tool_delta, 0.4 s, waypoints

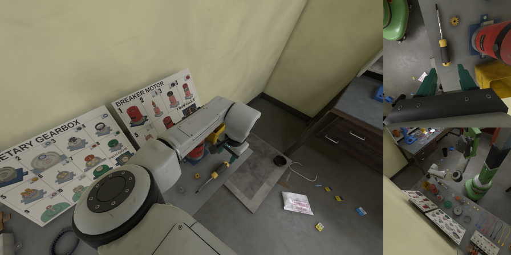R 142 513 257, 0 100 1, -67 -1 74, 50. Base. Head -6 52. Camera 650, 0 79 62, 100 0 0

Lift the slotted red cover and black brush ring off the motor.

R514553441500501434544 B500500500
